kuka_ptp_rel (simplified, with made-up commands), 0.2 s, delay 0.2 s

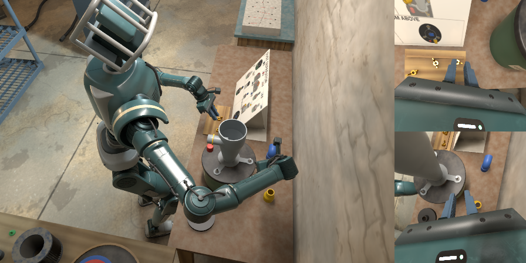R joints 68 75 -72 86 -60 78 -78, 456 -370 254, 7 58 -81, 99 -12 0, 21. L joints 22 22 -47 115 -155 80 15, 420 27 121, 40 -35 -85, -66 -75 0, 18. Torso joints 416. Base. Camera 37 -843 1198, 19 59 -78, 95 -33 -1

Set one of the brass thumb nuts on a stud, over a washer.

L: PTP_REL {A1 -1.68, A2 1.42, A3 1.41, A4 -2.54, A5 -0.87, A6 -2.74, A7 1.34}
